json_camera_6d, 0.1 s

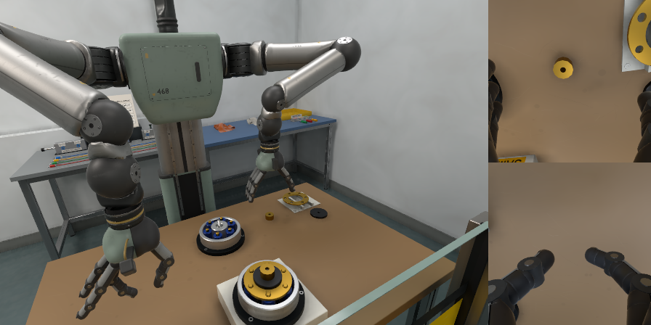R -191 236 479, 7 93 35, -91 20 -37, 29, tips 0 -24 145, 23 100 131, 0 23 146, -23 102 129. L 90 99 839, 6 94 34, 97 -14 21, 126, tips 0 77 144, 23 -76 146, 0 -76 145, -23 -76 146. Base. Camera 494, -6 -93 -36
{"right": {"position": [-0.191, 0.236, 0.479], "rotation": [0.414, 0.296, -0.861, -0.908, 0.204, -0.366], "gripper": 0.029, "thumb": [0.000, -0.024, 0.145], "index": [0.023, 0.100, 0.131], "middle": [0.000, 0.023, 0.146], "ring": [-0.023, 0.102, 0.129]}, "left": {"position": [0.090, 0.099, 0.839], "rotation": [-0.239, -0.322, 0.916, 0.969, -0.136, 0.206], "gripper": 0.126, "thumb": [0.000, 0.077, 0.144], "index": [0.023, -0.076, 0.146], "middle": [0.000, -0.076, 0.145], "ring": [-0.023, -0.076, 0.146]}, "base": [0.000, 0.000, 0.000]}

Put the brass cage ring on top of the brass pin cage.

{"right": {"position": [-0.191, 0.236, 0.479], "rotation": [0.413, 0.296, -0.861, -0.908, 0.203, -0.366], "gripper": 0.029, "thumb": [0.000, -0.024, 0.145], "index": [0.023, 0.102, 0.129], "middle": [0.000, 0.023, 0.146], "ring": [-0.023, 0.102, 0.130]}, "left": {"position": [0.145, 0.089, 0.882], "rotation": [-0.331, -0.302, 0.894, 0.941, -0.172, 0.290], "gripper": 0.126, "thumb": [0.000, 0.077, 0.144], "index": [0.023, -0.076, 0.146], "middle": [0.000, -0.076, 0.145], "ring": [-0.023, -0.076, 0.146]}, "base": [0.000, 0.000, 0.000]}
